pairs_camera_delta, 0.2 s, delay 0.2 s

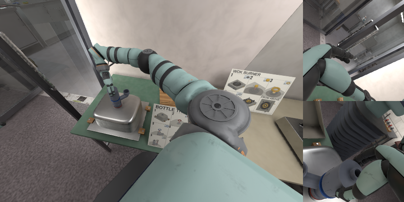R -227 -61 593, -3 62 78, 31 75 -59, 52, tips 14 6 104, 17 71 105, 4 71 105. L -445 59 287, 32 -79 53, 91 11 -39, 81, tips 13 10 103, 18 -89 104, 3 -89 105. Base. Head -46 49. Camera 709, 4 -63 -78

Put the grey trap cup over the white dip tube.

R: position x=+1 y=+3 z=+2 rotation rx=-2.2 ry=+32.8 rz=+40.9 grip=-15 thumb thumb_x=+1 thumb_y=+20 thumb_z=-2 index index_x=-1 index_y=-11 index_z=+0 middle middle_x=+0 middle_y=-7 middle_z=+0 | L: position x=+0 y=-1 z=+1 | base forward=+0 left=+0 turn_left=+0.0 | head pan=+0.1 tilt=+0.0
